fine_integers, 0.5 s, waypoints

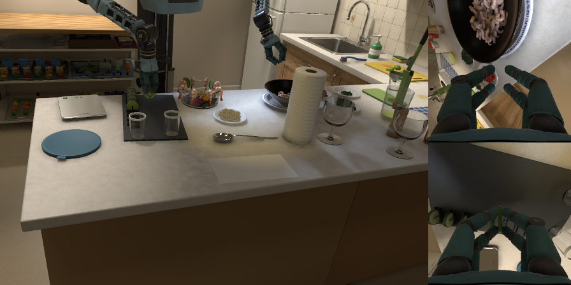R 394 -409 1024, 2 5 -100, 94 -34 0, 2, tips 18 -8 131, 19 11 131, -19 10 131, -19 -9 131. L 511 307 1075, 57 12 -81, -80 -13 -58, 15, tips 19 16 131, 19 -15 131, -19 -16 131, -19 15 131. Base. Camera 1552 -1268 1570, -59 65 -47, 71 70 9
39427,-40861,102351,-25480,-17834,-676,235,1843,-802,13088,1857,1052,13067,-1857,989,13051,-1857,-869,13103,51052,30731,107486,-19919,16735,-5137,1468,1853,1575,13109,1857,-1514,13125,-1857,-1565,13096,-1857,1530,13076,0,0,0

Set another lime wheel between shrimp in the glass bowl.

41754,-25837,104142,-21214,-21605,-1612,0,1842,-549,12982,1857,613,12883,-1857,619,12938,-1857,-469,12978,51114,30755,107452,-19926,16740,-5149,1467,1853,1605,13125,1857,-1551,13103,-1857,-1578,13088,-1857,1572,13070,-8,1,-2
